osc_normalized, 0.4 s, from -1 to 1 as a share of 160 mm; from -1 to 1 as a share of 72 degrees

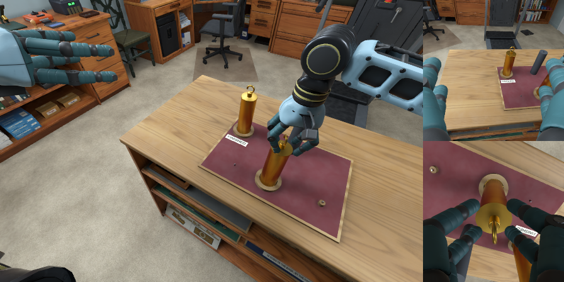R 465 -102 213, 0 1 -100, -2 100 1, 29, tips 19 -23 131, 19 22 131, -19 22 131, -19 -22 131. L 403 286 421, 83 -47 -29, -47 -88 7, 112, tips 19 66 131, 19 -66 131, -19 -66 131, -19 66 131. Camera 130 17 563, 66 13 -74, 20 -98 0

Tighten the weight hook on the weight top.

[0.056, -0.081, 0.002, 0.001, -0.002, 0.676, 0.49, 0.000, 0.000, 0.000, 0.000, 0.000, 0.000, 0.000, 0.000, 0.000, 0.000, 0.000, 0.000, 0.000, 0.000, 0.000, 0.000, 0.000, 0.000, -1.00, 0.000, 0.000, 0.000, 0.000, 0.000, 0.000, 0.000, 0.000, 0.000, 0.000, 0.000, 0.000]
